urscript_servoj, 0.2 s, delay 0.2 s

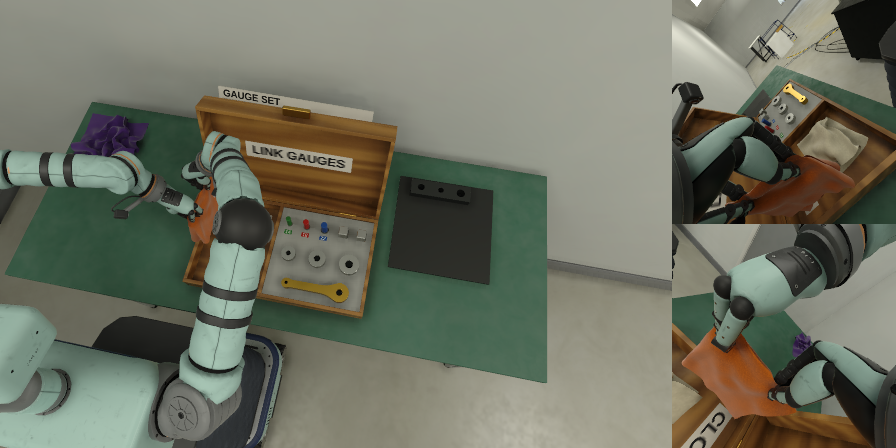R joints 123 35 -132 80 -6 47 84, 515 -19 197, 0 0 -100, 0 100 0, 0, tips 13 29 105, 18 41 105, 4 41 105. L joints 101 47 -91 103 128 -47 -12, 426 -19 197, 0 0 -100, 0 100 0, 0, tips 12 -29 105, 18 -41 105, 3 -42 106. Torso joints 296. Base. Camera 133 -446 1107, 35 7 -93, 19 -98 0
servoj([2.1425, 0.6069, -2.3025, 1.3971, -0.0964, 0.8147, 1.4612]) # right
rq_move(255) # right
set_thumb([0.013, 0.029, 0.105]) # right
set_index([0.018, 0.041, 0.105]) # right
set_middle([0.004, 0.041, 0.105]) # right
servoj([1.7680, 0.8190, -1.5796, 1.7928, 2.2413, -0.8179, -0.2113]) # left
rq_move(255) # left
set_thumb([0.012, -0.029, 0.105]) # left
set_index([0.018, -0.041, 0.105]) # left
set_middle([0.003, -0.042, 0.106]) # left
set_torso([0.296])
set_base([0.000, 0.000, 0.0000])

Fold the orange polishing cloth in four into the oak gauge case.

servoj([2.1309, 0.6019, -2.3003, 1.3931, -0.0953, 0.8065, 1.4589]) # right
set_thumb([0.016, 0.055, 0.095]) # right
set_index([0.015, 0.025, 0.097]) # right
set_middle([0.004, 0.034, 0.102]) # right
servoj([1.7576, 0.8174, -1.5825, 1.7924, 2.2308, -0.8112, -0.2154]) # left
rq_move(254) # left
set_thumb([0.015, -0.055, 0.095]) # left
set_index([0.015, -0.025, 0.097]) # left
set_middle([0.004, -0.033, 0.102]) # left
